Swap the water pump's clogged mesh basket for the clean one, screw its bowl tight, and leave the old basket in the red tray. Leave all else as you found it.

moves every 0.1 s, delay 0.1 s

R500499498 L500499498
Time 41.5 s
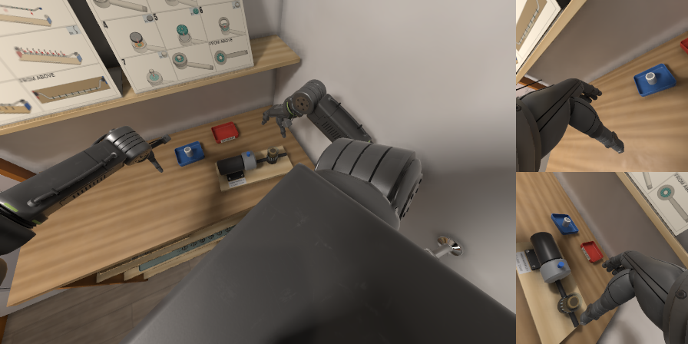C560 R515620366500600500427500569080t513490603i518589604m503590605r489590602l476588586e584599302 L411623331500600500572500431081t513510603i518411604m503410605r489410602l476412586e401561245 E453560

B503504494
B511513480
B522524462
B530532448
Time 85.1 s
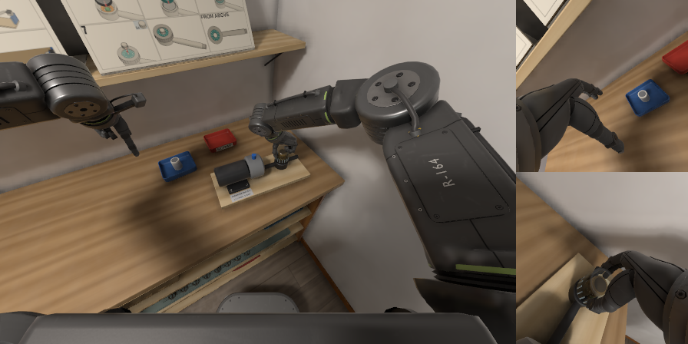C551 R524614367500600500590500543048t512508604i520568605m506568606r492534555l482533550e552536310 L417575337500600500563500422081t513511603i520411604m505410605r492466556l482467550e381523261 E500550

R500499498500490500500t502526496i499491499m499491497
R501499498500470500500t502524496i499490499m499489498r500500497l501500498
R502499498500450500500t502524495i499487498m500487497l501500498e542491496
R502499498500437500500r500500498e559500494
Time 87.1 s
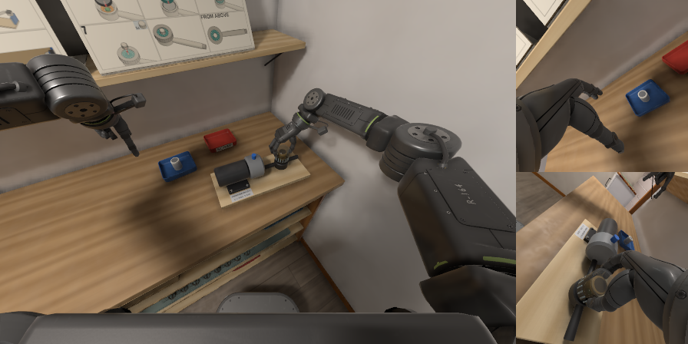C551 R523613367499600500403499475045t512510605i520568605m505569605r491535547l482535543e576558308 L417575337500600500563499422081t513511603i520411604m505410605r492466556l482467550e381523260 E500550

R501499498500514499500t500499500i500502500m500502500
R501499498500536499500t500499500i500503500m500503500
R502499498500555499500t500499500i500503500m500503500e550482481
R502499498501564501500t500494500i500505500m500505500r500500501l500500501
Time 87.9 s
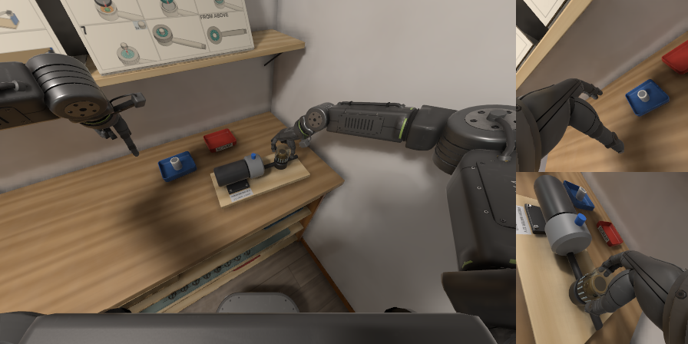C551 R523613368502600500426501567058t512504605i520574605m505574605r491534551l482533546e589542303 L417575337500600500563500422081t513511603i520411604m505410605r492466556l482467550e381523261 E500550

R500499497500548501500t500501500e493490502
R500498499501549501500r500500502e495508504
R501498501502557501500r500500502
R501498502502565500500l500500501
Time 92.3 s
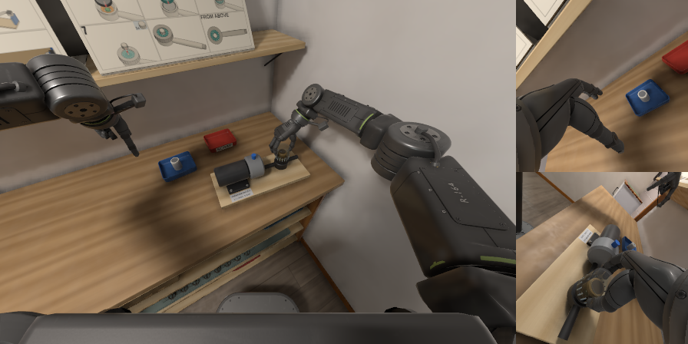C551 R523611367500600500405500468045t513510604i520568605m505567605r491536547l482535542e572559310 L417575337500600500563500422081t513511603i520411604m505410605r492466556l482467550e381523261 E500550

R501482498500504500500e505488500 L520503504501507500500t500489501i500514501m500511500
R501469498500510500500 L535505508502512500500t500489501i500514501m500512500
R502460499500517500500 L546507511502517500500t500488500i500504500m500511500
R503454501500524500500 L555508513503520500500t500495500i500504500m500505500e522486530
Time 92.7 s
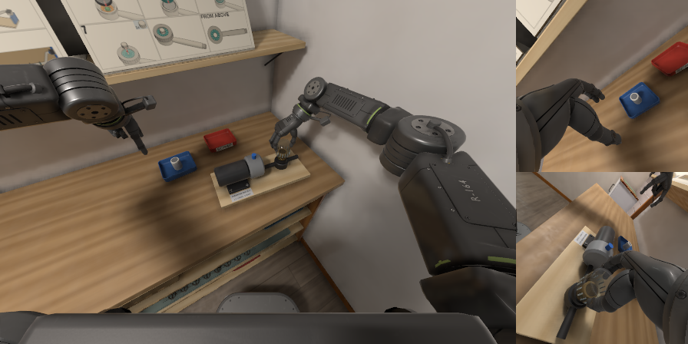C551 R523604367500600500403500475045t513510604i520568605m505567605r491536547l482535542e574555309 L424576339500600501556501417065t513500605i520425606m505422605r492466556l482467550e383522263 E500550

R505454504500528500500 L559510515503522500500i500499500m500501500e525487532
R508458509500531500500 L561510515503522500500t500490500i500506500m500505500r500500499l501500499
R511464513500532501500 L561511516504522499500t500498500i500501500m500502500l501500500e525502536
R514470517501532501500 L561510516504522499500t500491500i500504500m500505500e525506536
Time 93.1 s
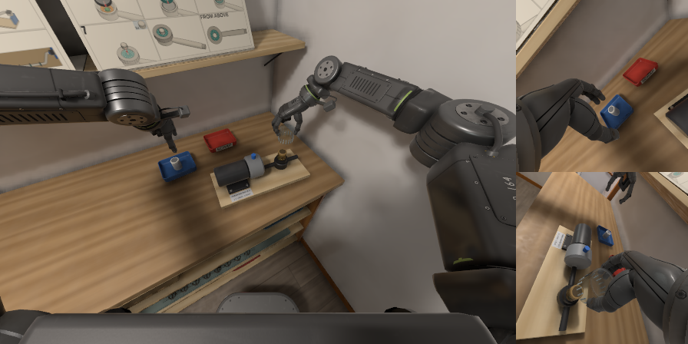C551 R525588370501600499401501513045t513510604i520568605m505567605r491536547l482535542e584544305 L446580345500600504530504405051t513491605i520428606m505428605r492466555l482467550e393517277 E500550

R515475520501532501500 L561510516504523499500t500503500i500499500m500499500e527506535
R517478522500533500500 L560510515503523499500m500499500e530504533
R517479522500533500500 L561511515503523499500e533504532
R518480523500534500500 L560511515504523499500e534506530
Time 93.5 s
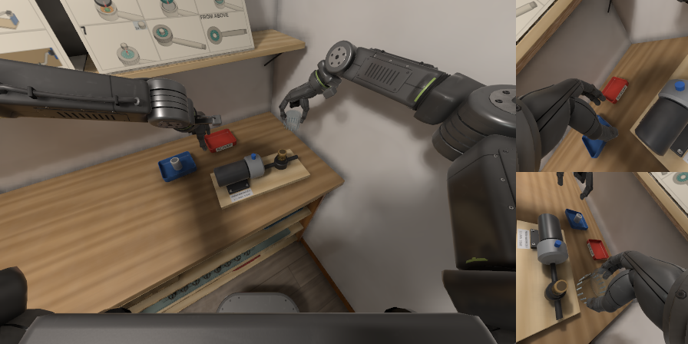C551 R530581378500600499413500549045t513510604i520568605m505567605r491536547l482535542e587538303 L466584351502600507504507400053t513493605i520427606m505427605r492466555l483467550e403519288 E500550

R518481523501533500500 L560510516504523499500e536508529
R517481523501533500500 L560510516504522499500e537509528
R516482521501531500500 L560510516504522499500e538511527
R513485518501526500500 L561510516504523499500e539513525
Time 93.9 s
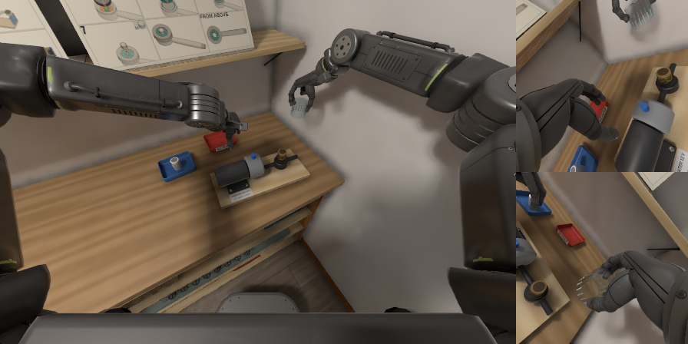C551 R536575385500600499435500576045t513510604i520568605m505567605r491536547l482535542e586533302 L484587356504599510482510402054t513494605i520427606m505427605r492466555l483467550e412520295 E500550

R509489512500519499500 L560510516504523499500e540514523
R505493507500511499500 L560510516504523499500
R502496502 L560510516504522499500
L559512516504522499500
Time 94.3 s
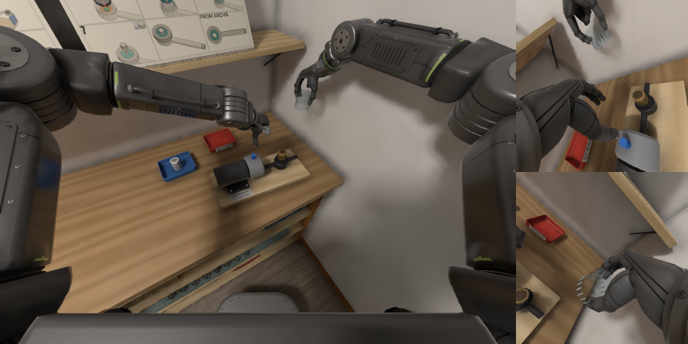C551 R539572390500600499452501588045t513510604i520568605m505567605r491536547l482535542e583529302 L505591362508599511456514411054t513494605i520427606m505427605r492466555l483467550e425524303 E500550

L555515515504520499500e539531517
L540522511503515499500e530533514
L522528506502509499500
L508528503
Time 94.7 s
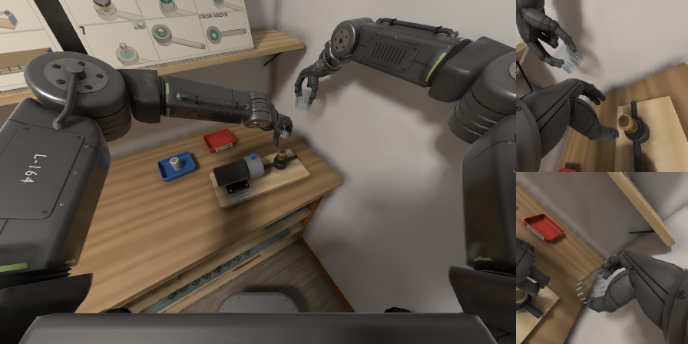C551 R539572390500600499453501588045t513510604i520568605m505567605r491536547l482535542e582529302 L522599367511599512438516423054t513494605i520427606m505427605r492466555l483467550e440535309 E500550

L501524500
L500515499501500500500
hold
hold
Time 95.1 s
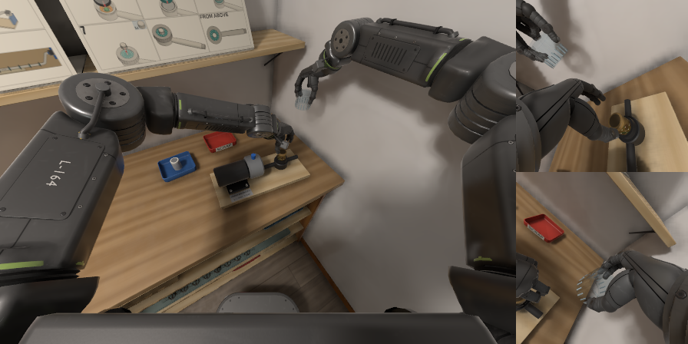C551 R539572390500600500452501588045t513510604i520568605m505567605r491536547l482535542e583529302 L523605367511599513437517424054t513494605i520427606m505427605r492466555l483467550e441539311 E500550

hold
hold
Rt500523496i499488499m500488497
hold
R498499498 L498498498
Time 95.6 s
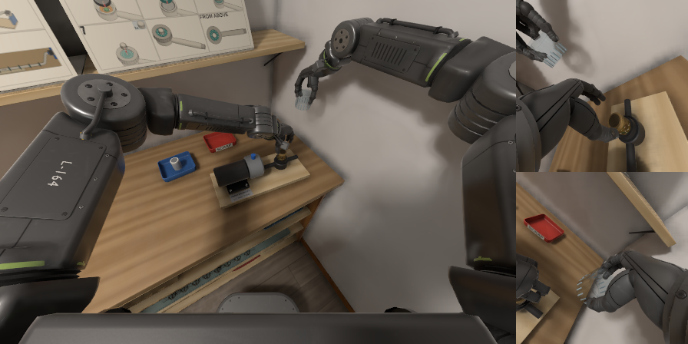C551 R539572390500600499452501588045t512510604i520568605m505567605r491536547l482535542e582529302 L523605367511599513437517424054t513494605i520427606m505427605r492466555l483467550e441539311 E500550

L498498497
R498499498
hold
hold
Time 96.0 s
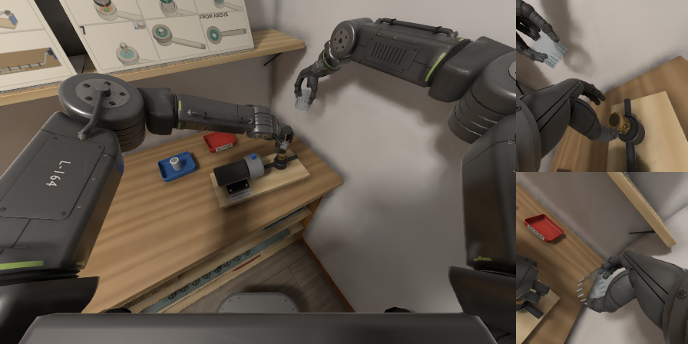C551 R539572390500600499452501588045t511510604i520567605m506567605r491536547l482535542e582529302 L523605367511599513437517424054t513494605i520427606m505427605r492466555l483467550e441539310 E500550

hold
Rt503524495 L498505499t500495500i500504500m500505500
L498511498
L498518498i500504500
L499522498i500501500
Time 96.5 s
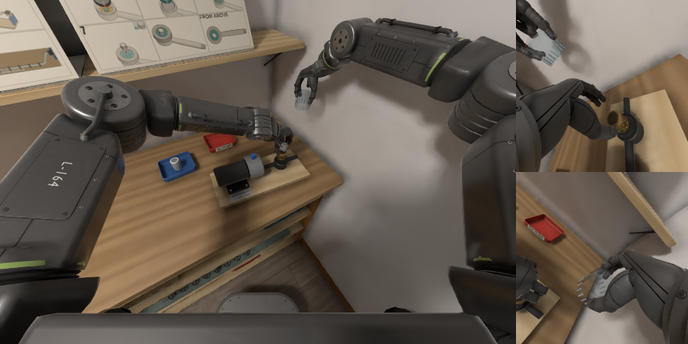C551 R539572390500600499452501588045t512510604i520568605m506567605r491536547l482535542e582529302 L523608367511599513437517424046t513490605i520431606m505432605r492466555l483467550e440541311 E500550

R499499499 L499521499t500493499i500503499m500504499r500500499l500500499
L499518498t500496500i500505500m500505500r500500501l499500500
L499511498t500496500m500505500
R499499498 Lt500497500i500505500m500504500r500500501l500500501
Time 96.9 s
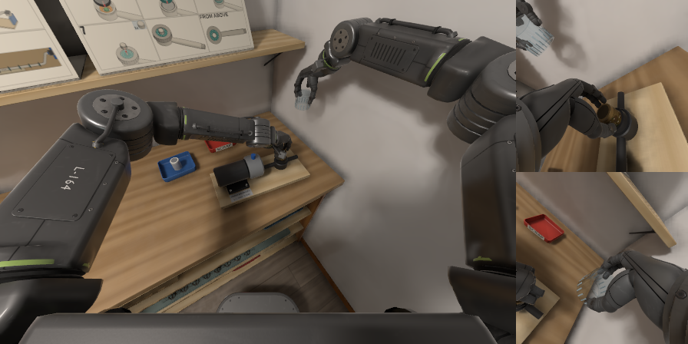C551 R539572390500600499452501588045t512510604i520568605m506567605r491536547l482535542e582529302 L523614367511599513437517424038t513485604i520434605m505435605r492466555l482467549e441546311 E500550

Lt500496500i500505500m500505500
Li500505500m500505500
Lt500496500i500505500m500505500
Lt500501500i500505500m500499500
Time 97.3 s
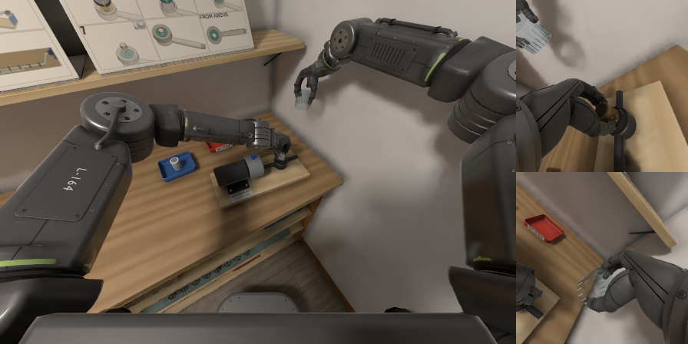C551 R539572390500600499452501588045t512510604i520568605m506567605r491536547l482535542e582529302 L523615367511599513437517424030t513482604i520440606m505440605r492466556l482467550e441547311 E500550

Lt500496499i500502499m500502499r500500499
L499498499t500490498i500504499m500504498r500500498l500500498
L499493499r500500497e503494500
L499483499m500504499l501500498e501488499
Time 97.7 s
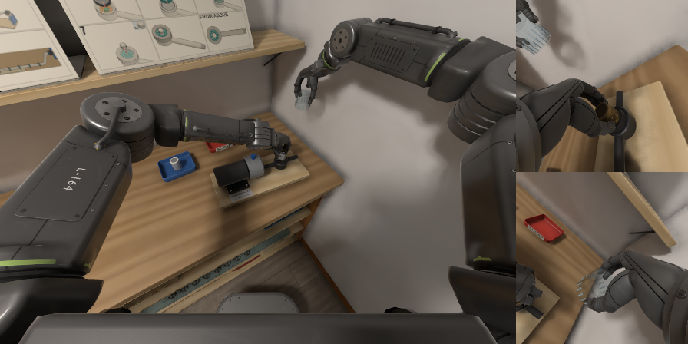C551 R539572390500600499452501588045t512510604i520568605m506567605r491536547l482535542e582529302 L523615367511599513437517424028t513481604i520441605m505441605r492466554l482467549e441546311 E500550

L495471501500499499500t501491498i499505499m500505499r500500498l501500498e496479497
L488458505500497499500r500500498e492471495
L476452512500493500500r500500498l500500498e486469493
Rt503523496 L464455519500489500500e481474492
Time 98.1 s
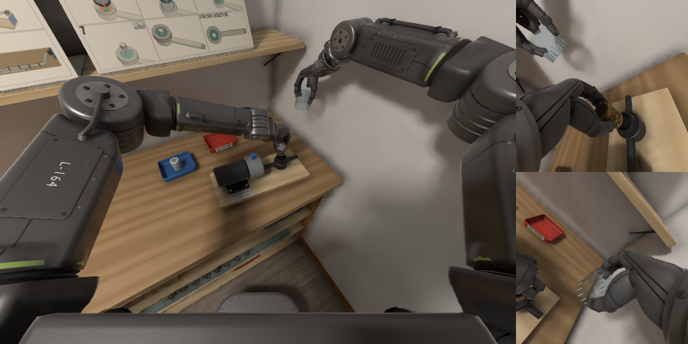C551 R538572390500600499452501588045t512510604i520568605m506567605r491536547l482535542e582529302 L519603369511598514440518422028t513481604i520441605m505441605r492467552l483467547e438537310 E500550

L453466525500486500500r500500498l500500498e478484493
L446479530500483500500e478492494
L443493533500482500500m500504499r500500498l500499498e481500496
L443505533500482500500e484508498
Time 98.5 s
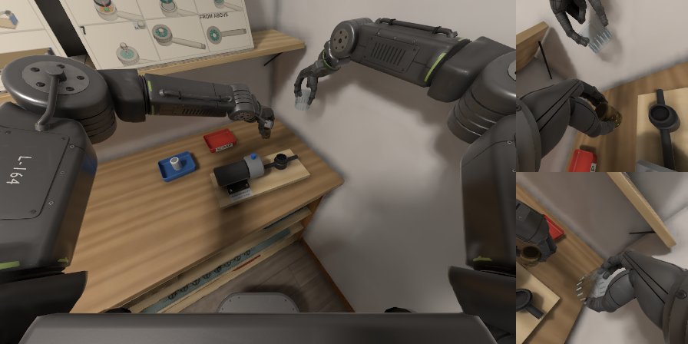C551 R539572390500600499452501588045t513510604i520568605m506567605r491536547l482535542e582529302 L503594379508598515455517412028t513481604i520441605m505441605r492467550l482467545e431533308 E500550

L443514533500482500500e488515501
L444521532500482500500t501490498r499499499l500499499e491517501
L444524531500482500500t501489498i499506499m500505499
L445524531501483501500t501487497m500506498
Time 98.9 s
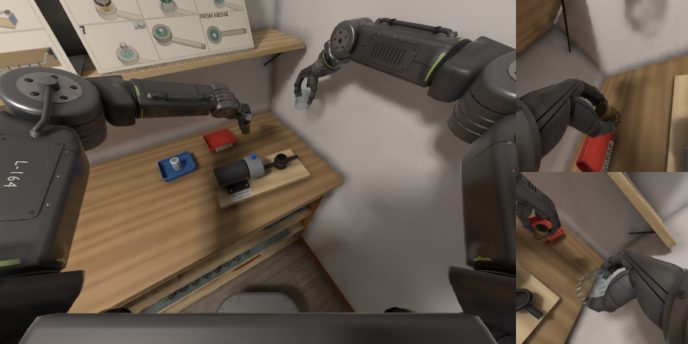C551 R539572390500600500452501588045t513510604i520568605m506567605r491536547l482535542e582529302 L486599389506599516472517406028t513481604i520441605m506441605r492466548l482466544e427536307 E500550

L445524531501483501500r500499499
L445524532501483501500
L448528530501483500500r500499499
L452533528501485500500t502487497i499507498r500499499e516534507
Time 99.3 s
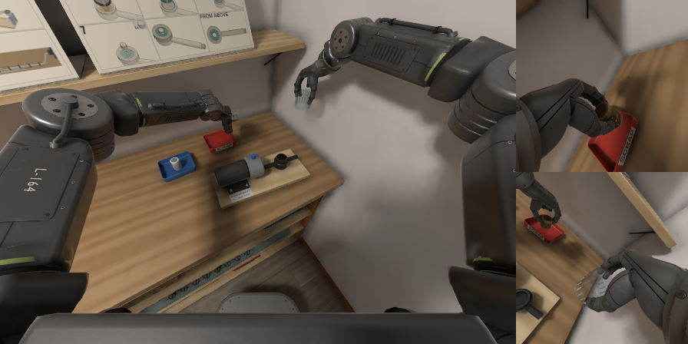C551 R539572390500600500452501588045t513510604i520568605m506567605r491536547l482535542e583529302 L465609402502599517494517402027t513481604i520441605m506441605r492465547l482465543e426546309 E500550

L463538520501488501500e520534506
L479538511
L492535503
L499529500
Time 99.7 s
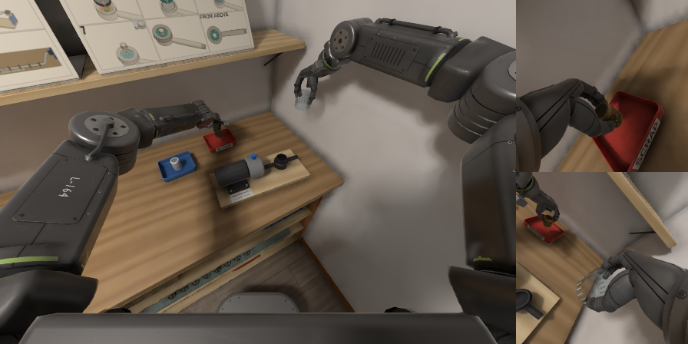C551 R539572390500600499452501588045t513510604i520568605m506567605r491536547l482535542e583529302 L455622407500598517504517402027t514481604i519441605m506441605r492464547l482465543e431556310 E500550

L500520498
Rt501524495
hold
hold
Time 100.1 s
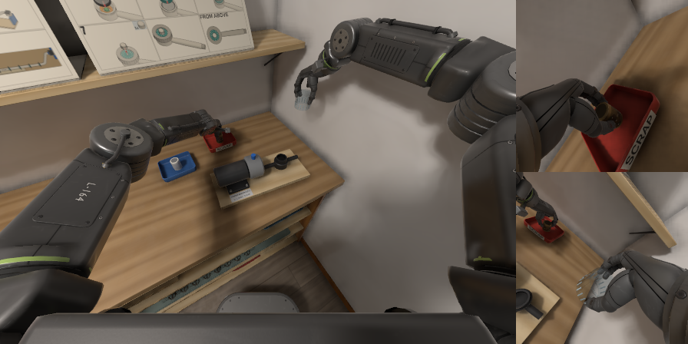C551 R539572390500600499452501588045t513510604i520568605m506567605r491536547l482535542e583529302 L455627408499598518504518402027t514481604i519441605m506441605r492464547l482465543e433560310 E500550

L500500497
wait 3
Lt500493499i500503500m500503500
Lt500501500i500501500m500501500
Li500499500m500499500
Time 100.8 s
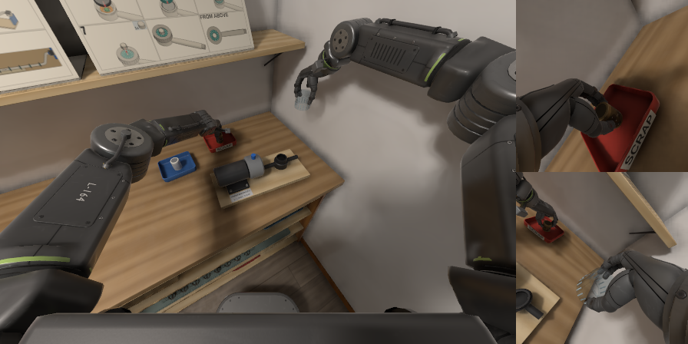C551 R539572390500600499452501588045t513510604i520568605m506567605r491536547l482535542e582529302 L455627408499598518504518402028t514481604i520441605m506441605r492464547l482465543e433560310 E500550

Lt500502500i500499500m500499500
Lt500502500i500498500m500497500
Lt500503500i500497500m500497500
Lt500504500i500495500m500495500r500500502l500500501
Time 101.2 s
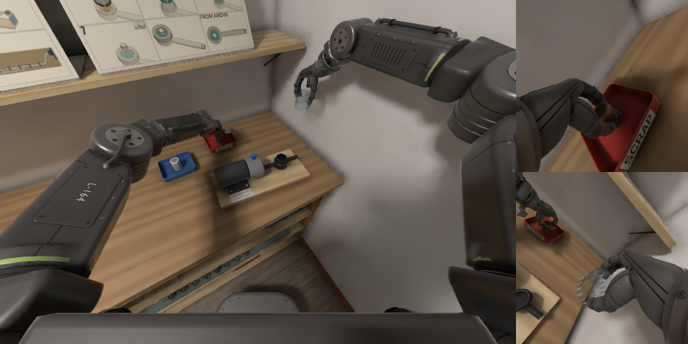C551 R539572390500600499452501588045t513510604i520568605m506567605r491536547l482535542e582529302 L455627408499598518504518402033t513484604i520439605m506438605r492464547l482465543e433560310 E500550

Lm500496500r500501503l501502503
Lt499502500i500497500r500501506l500502505
Lr500501505l500501503
L500497498t499504500i500495500m500495500
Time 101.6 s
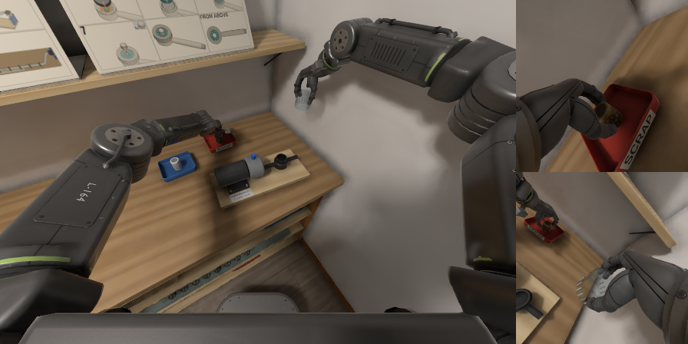C551 R539572390500600499452501588045t513510604i520568605m506567605r491536547l482535542e582529302 L455627408499598518504518402040t513487604i520435605m506434605r492466551l482467547e433560310 E500550

Rt500524496 L500495498t500506500i500494500m500494500r500500502l500500501
L500489497r500500502l501501502
L500481497i500497500
L498469495t500503500i500498500m500498500
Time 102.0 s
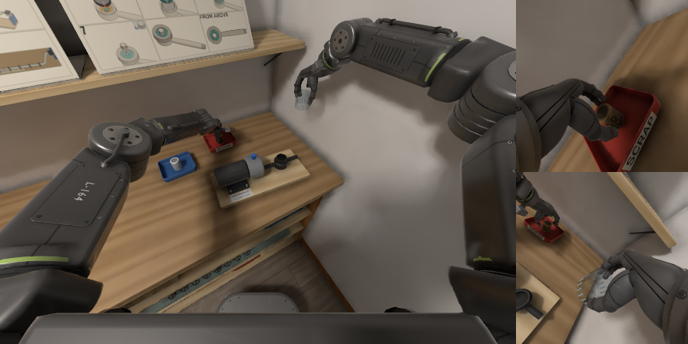C551 R539572390500600499452501588045t512510604i520568605m506567605r491536547l482535542e582529302 L455624408499598518504518402052t513493604i520429605m506429605r492466555l482468549e432559310 E500550

L496455493499500499500t500502500
L487454483498500499500l500499501e472465494
L474464470496500499500e459462485
L463479458495500500500e447474478
